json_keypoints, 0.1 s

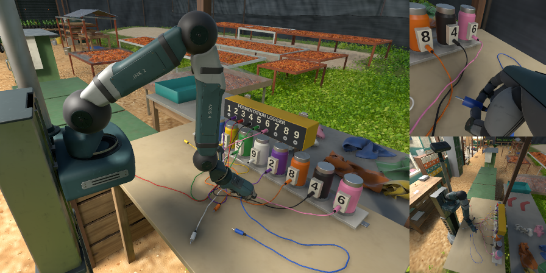R 483 -148 943, 33 31 -89, 54 -84 -9, 0, tips 18 36 106, 18 59 106, 6 41 64. Base. Camera 5 -672 1540, 46 76 -46, 85 -52 0
{"arm": {"points": [443.5, -185.0, 1050.4, 477.8, -139.5, 944.4, 488.5, -156.2, 942.5], "thumb": [18.1, 35.7, 105.6], "index": [18.4, 58.6, 106.4], "middle": [5.5, 40.8, 64.1]}, "base": [0.0, 0.0, 0.000]}

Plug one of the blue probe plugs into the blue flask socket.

{"arm": {"points": [454.4, -150.4, 1091.9, 487.5, -95.3, 990.1, 498.0, -111.9, 986.5], "thumb": [19.4, 49.0, 97.8], "index": [20.6, 47.6, 100.5], "middle": [5.5, 40.7, 64.1]}}
